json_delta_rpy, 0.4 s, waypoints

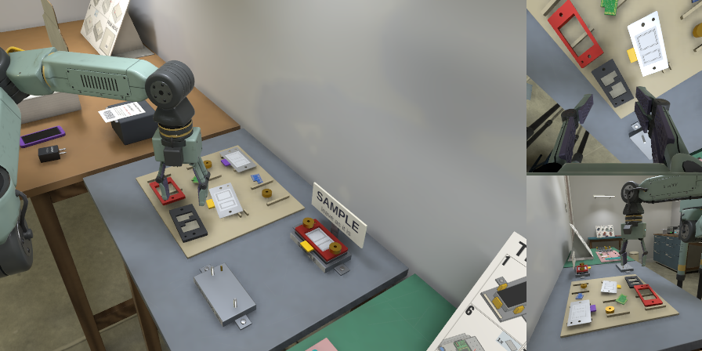R 583 -16 96, 0 0 -100, 62 -79 0, 68. Base. Camera 165 -621 673, 59 54 -59, 68 -73 1

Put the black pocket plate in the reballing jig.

{"arm": {"position": {"x": 1.7, "y": 2.1, "z": -45.9}, "rotation": {"roll": 0.2, "pitch": 0.1, "yaw": 30.1}}}
